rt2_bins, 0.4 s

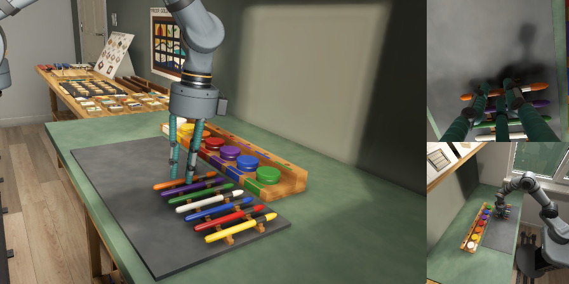R 515 -154 838, -11 1 -99, 87 49 -9, 30. Base. Camera 183 -732 1158, 54 77 -34, 83 -56 5

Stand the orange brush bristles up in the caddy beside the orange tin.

0 128 128 122 128 128 128 196 128 128 128
